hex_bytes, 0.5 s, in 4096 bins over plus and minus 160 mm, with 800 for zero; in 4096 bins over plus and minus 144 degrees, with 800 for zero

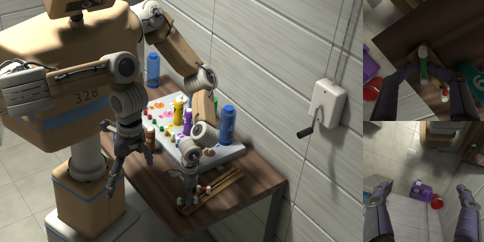R -91 905 942, 0 100 0, 61 0 80, 126, tips 0 -74 146, 0 74 147. L 73 1361 1309, 0 100 1, -12 -1 99, 13, tips 0 14 146, 0 -15 147. Base. Camera 1410, 2 61 79, 100 -4 0

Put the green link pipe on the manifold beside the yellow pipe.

800800800800800800000800800800800800800800800800800800800FFF8007887CD8008A97B6800800800
